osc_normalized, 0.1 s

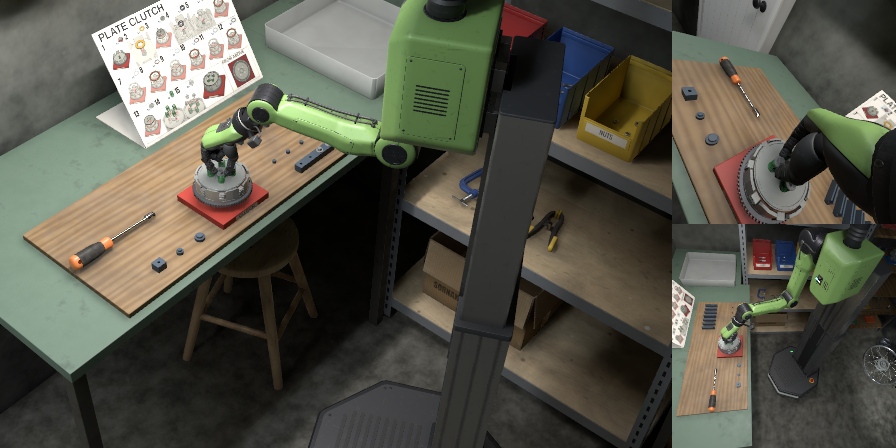R 511 -166 973, 0 -4 -100, 100 2 0, 5, tips 12 33 125, 16 61 125, 7 45 76, -10 41 68. Base. Camera -66 1321 2317, 15 -71 -69, -97 -24 4

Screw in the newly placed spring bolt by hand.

[0.000, 0.000, 0.000, 0.000, 0.000, 0.000, 0.83, -0.004, -0.033, 0.003, -0.004, 0.030, 0.003, 0.000, 0.000, 0.000, 0.000, 0.000, 0.000, 0.000, 0.000, 0.000]
